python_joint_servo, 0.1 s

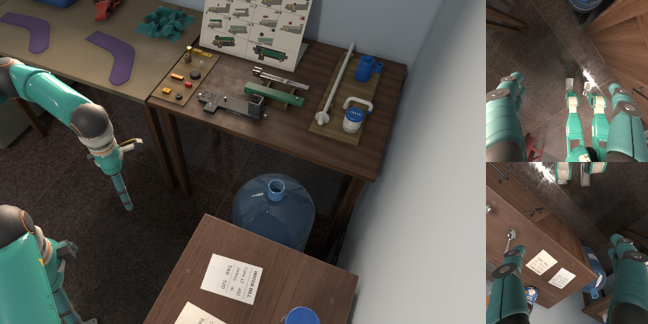R joints 95 53 -51 125 100 -104 4, 357 -100 292, 0 0 -100, 0 100 0, 126, tips 0 -75 146, 12 74 147, -12 74 147. L joints 78 56 -53 105 -100 98 -27, 476 172 176, 0 0 -100, 0 -100 0, 126, tips 0 75 145, 12 -74 147, -12 -74 147. Torso joints 443. Base. Camera 571 -406 963, 22 53 -82, 92 -39 0
right.servo_j([1.659, 0.933, -0.899, 2.189, 1.741, -1.822, 0.062])
right.gripper.move(0.126)
right.move_thumb(0.000, -0.075, 0.146)
right.move_index(0.012, 0.074, 0.147)
right.move_middle(-0.012, 0.074, 0.147)
left.servo_j([1.369, 0.973, -0.924, 1.838, -1.743, 1.707, -0.466])
left.gripper.move(0.126)
left.move_thumb(0.000, 0.075, 0.145)
left.move_index(0.012, -0.074, 0.147)
left.move_middle(-0.012, -0.074, 0.147)
torso.move(0.443)
base.move(0.000, 0.000, 0.000)

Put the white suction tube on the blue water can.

right.servo_j([1.660, 0.932, -0.899, 2.188, 1.741, -1.823, 0.063])
left.servo_j([1.369, 0.975, -0.923, 1.839, -1.742, 1.706, -0.467])
base.move(0.014, 0.022, -0.040)
